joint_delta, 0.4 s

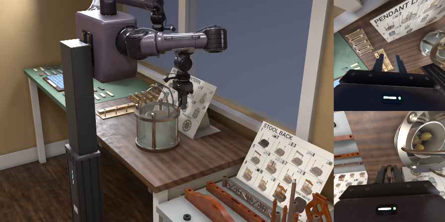R joints 99 43 -114 128 -72 -5 -5, 344 -149 246, -1 0 -100, 5 100 -1, 23. L joints 128 50 -133 96 -76 22 -80, 503 326 366, 0 0 -100, -49 -87 0, 32. Torso joints 930. Base. Camera -731 -1683 990, 50 78 -38, 84 -54 0

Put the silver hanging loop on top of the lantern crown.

R652373526528516656270477 L501500500501500500500500 B500500500
